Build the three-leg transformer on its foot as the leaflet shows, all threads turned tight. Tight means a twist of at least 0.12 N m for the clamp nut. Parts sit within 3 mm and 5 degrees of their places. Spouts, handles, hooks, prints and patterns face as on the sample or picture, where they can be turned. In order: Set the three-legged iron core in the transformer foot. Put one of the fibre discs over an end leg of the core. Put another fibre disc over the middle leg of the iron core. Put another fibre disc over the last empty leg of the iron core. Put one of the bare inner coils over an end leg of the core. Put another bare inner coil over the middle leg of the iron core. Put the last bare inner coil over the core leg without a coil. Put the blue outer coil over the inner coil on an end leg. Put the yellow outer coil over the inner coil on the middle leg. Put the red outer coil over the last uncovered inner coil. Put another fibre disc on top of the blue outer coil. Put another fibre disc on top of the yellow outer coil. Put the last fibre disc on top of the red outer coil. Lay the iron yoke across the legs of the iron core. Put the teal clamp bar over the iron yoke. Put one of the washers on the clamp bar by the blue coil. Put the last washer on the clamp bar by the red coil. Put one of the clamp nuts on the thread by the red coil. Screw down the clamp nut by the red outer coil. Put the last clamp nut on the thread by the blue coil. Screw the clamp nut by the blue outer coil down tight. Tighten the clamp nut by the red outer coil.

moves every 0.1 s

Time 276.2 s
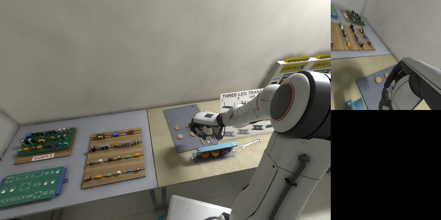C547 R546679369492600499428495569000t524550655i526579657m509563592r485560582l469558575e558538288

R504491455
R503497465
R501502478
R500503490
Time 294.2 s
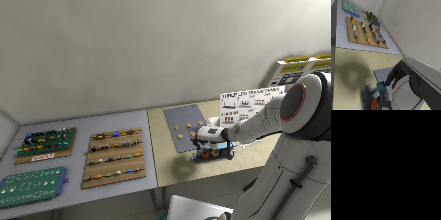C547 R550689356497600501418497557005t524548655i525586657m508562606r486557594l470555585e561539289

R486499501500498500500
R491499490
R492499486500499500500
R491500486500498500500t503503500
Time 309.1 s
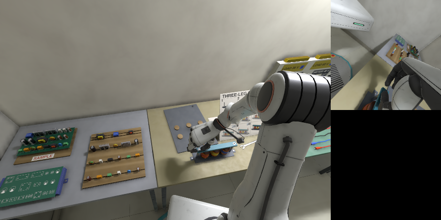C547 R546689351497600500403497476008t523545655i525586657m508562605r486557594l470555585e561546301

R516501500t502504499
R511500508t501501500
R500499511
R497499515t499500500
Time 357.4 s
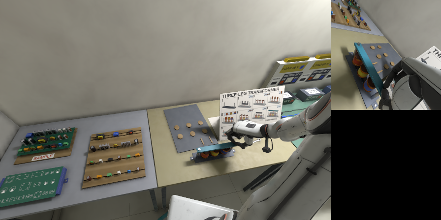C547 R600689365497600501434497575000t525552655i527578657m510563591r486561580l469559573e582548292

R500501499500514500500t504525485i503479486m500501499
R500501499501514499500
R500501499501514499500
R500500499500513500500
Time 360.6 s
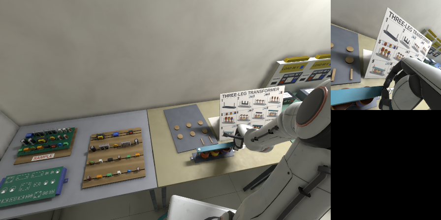C547 R601689363501600503542497591000t524552655i527578657m510564589r486562580l469559572e564537283

hold
R500499499
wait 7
Rt506522487i502482489
Rt503510495i501492496
Rt500499500i500501500
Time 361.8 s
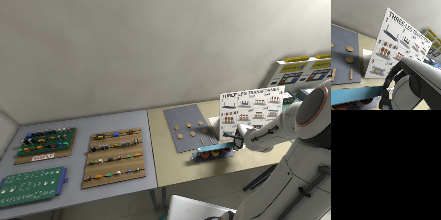C547 R601689363501600502542498591000t524552655i528579657m510564589r486562580l469559572e564537283

hold
Rt500497500i500502500
Rt500496500i500503500
Rt500495500i499506500m500500501r500500501l500500501
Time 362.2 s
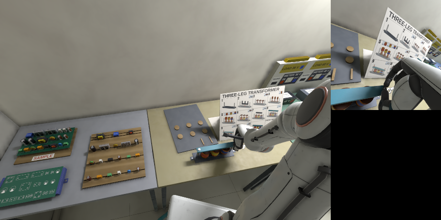C547 R601689363501600502542498591003t524549655i528581657m510564589r486562580l469559572e564537283

Rt500497500m500499507r500500504l500499502
Rt500499500i498503500m499499508r500497508l501497507
Rm499500508r500494507l501498505
Ri499500499m499500508r500497508l502497505
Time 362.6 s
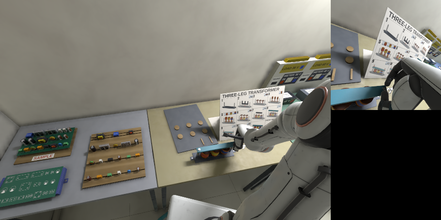C547 R601689363501600502542498591006t524547655i526585657m509563598r486557588l469556578e564537283

Rm500499507r500499506l501498504
Rm500498506
Rm500500503r500500503l500500503
Rm500500502
Rl501501502
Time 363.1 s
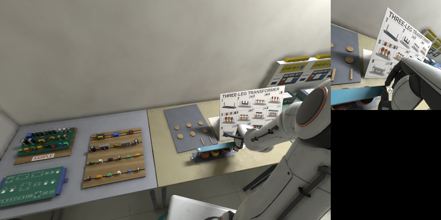C547 R601689363501600502542498591005t524547655i526586656m509562605r486557593l470555583e564537283

R500495500500497500500
R499490500500493500500l500501501
R499488500500491500500
R499488499500490500500
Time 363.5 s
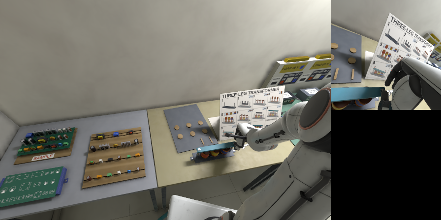C547 R601685364501600502534498594005t524547655i526586656m509562605r486557594l470556584e564536280

R500489499500491500500
R499489499500491501500
R499489499500490501500
R498486499500488500500
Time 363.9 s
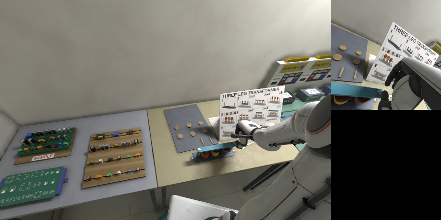C547 R600680364500600503520498598005t524547655i526586656m509562605r486557594l470556584e563535277

R495484499500486500500
R491484498500483501500
R486485498500482501500
R483488498500482501500
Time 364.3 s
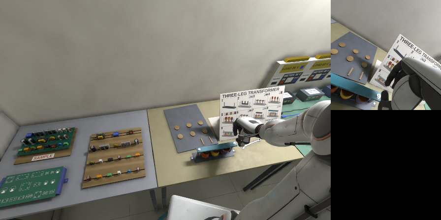C547 R596674363500600503496497600005t524547655i526586656m509562605r486557594l470556584e562534273

R480491498500481501500
R479493497500481501500
R479495497500481501500
R479497498500482501500
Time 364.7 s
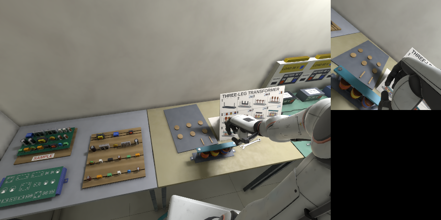C547 R588670362499600502469497595005t524547655i526586656m509562605r486557594l470556584e561533272

R478499498500481501500
R477499497500481501500
R477500497500481501500
R478501498500481501500
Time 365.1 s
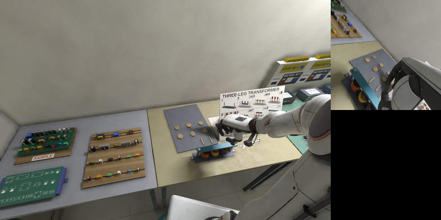C547 R578670361498600502444497583005t524547655i526586656m509562605r486557594l470556584e562534274

R478502497500481501500
R478502497500482501500
R478502497500482501500
R478503496500481501500
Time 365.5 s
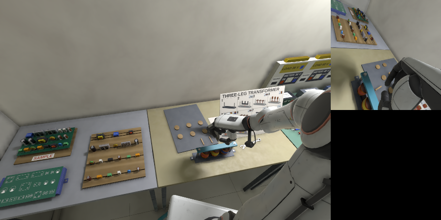C547 R569671360498600501424497564005t524547655i526586656m509562605r486557594l470556584e562535278

R478504496500481501500
R478503496500481501500
R479504495500482501500
R479504495500482501500
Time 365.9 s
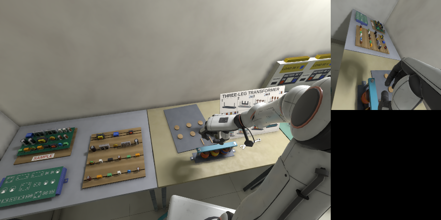C547 R560673358497600501409497540005t524547655i526586656m509562605r486557594l470556584e562537283

R479504495500482500500
R479505495499482500500
R480505494499482501500
R483507494500483501500
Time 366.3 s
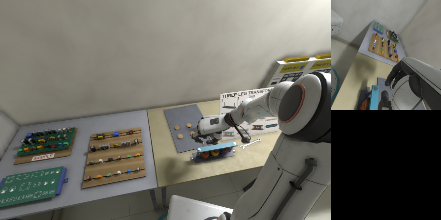C547 R551675355497600500401497514005t524547655i526586656m509562605r486557594l470556584e560539288

R485509494500484501500
R491507496500489501500
R496503498
hold
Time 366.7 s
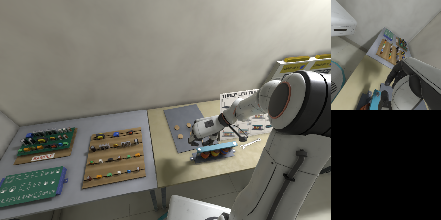C547 R547678354497600499400497497005t524547655i526586656m509562605r486557594l470556584e560541292

hold
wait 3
R501500499
hold
hold
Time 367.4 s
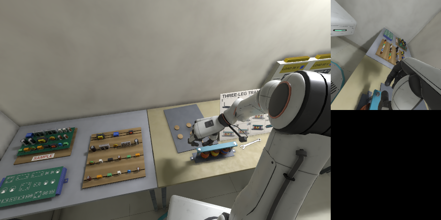C547 R547678354496600499400496498005t524547655i526586656m509562605r486557594l470556584e560541292

R500500499
R501507499
R501515499500499500500
R501519499
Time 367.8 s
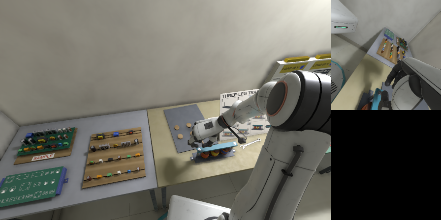C547 R547682354496600499400496497005t524547655i526586656m509562605r486557594l470556584e561542295

R500518499500499499500
R500515499
R500511499
hold
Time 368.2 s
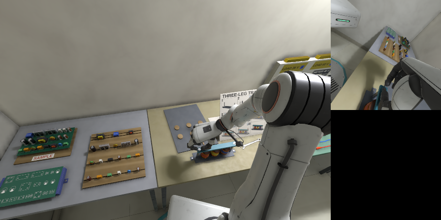C547 R547689354497600499400497496005t524547655i526586656m509562605r486557594l470556584e562545299

hold
R500499498
hold
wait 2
Rt500505499i500495500
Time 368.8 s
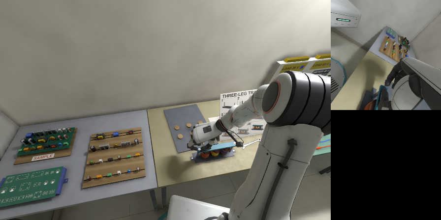C547 R547689354497600499400497496005t524547655i526586656m509562605r486557594l470556584e562545299

hold
Rt500505500i500495500
Rt500503500i501495500
Rt500498500i501495500
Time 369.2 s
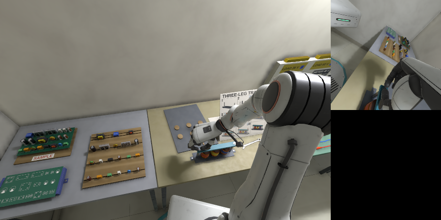C547 R547689354497600499400497496000t524552655i526580657m509562605r486557594l470556584e562545299

Ri501495500
Rt500503498i500496498
Rm500500498r500500498l501500499
Rt500505499i500497498m500500497r500501497l501500498
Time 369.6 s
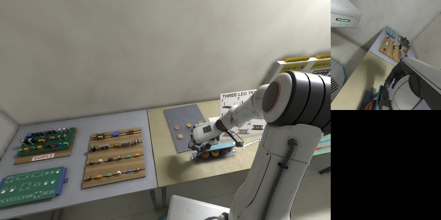C547 R547689354497600499400497496000t524551654i526578657m509562605r486557593l470556584e562545299

Rt501505499i501496498m500500497r500501497l501500497
Rt501506498i501495497m500500497r500501497
Ri501494497m500500497l500501498
Rt501507497r499500498l500501498
Ri501493496m500500498r499500498
